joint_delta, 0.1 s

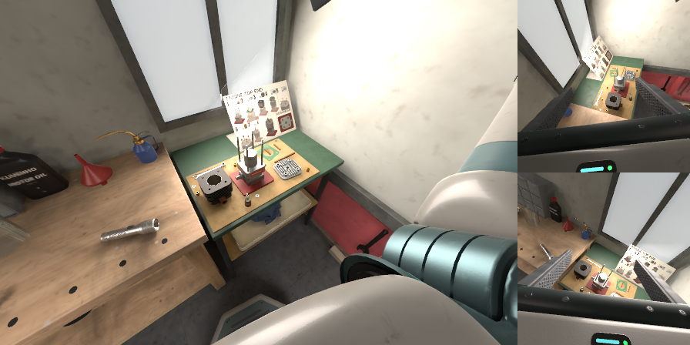R joints 129 68 -50 130 -68 91 40, 386 -268 650, 76 40 -52, 53 -84 13, 128. L joints 99 53 -32 113 -69 88 18, 488 202 650, 47 -71 -53, -84 -55 -1, 128. Torso joints 719. Base. Head -24 47. Camera 126 -33 644, 62 -28 -73, -41 -91 0

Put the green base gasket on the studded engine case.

R481501484503475502507500 L500500500499500500499500 B500500500
